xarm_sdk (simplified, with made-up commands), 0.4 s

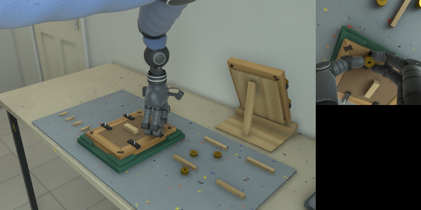R 779 -240 62, 0 0 -100, -91 -41 0, 14, tips 0 -20 158, 15 16 159, -15 17 160. Base. Camera 154 -921 614, 61 66 -44, 73 -68 -1
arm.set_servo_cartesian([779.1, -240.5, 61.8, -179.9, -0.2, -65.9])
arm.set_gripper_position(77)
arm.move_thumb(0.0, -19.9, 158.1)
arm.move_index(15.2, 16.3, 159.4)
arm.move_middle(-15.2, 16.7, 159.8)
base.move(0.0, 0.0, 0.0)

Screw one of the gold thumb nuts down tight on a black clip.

arm.set_servo_cartesian([778.0, -242.1, 62.0, -179.7, -0.1, -112.0])
arm.set_gripper_position(0)
arm.move_thumb(0.0, -15.9, 156.0)
arm.move_index(15.2, 14.3, 158.2)
arm.move_middle(-15.2, 14.4, 158.7)
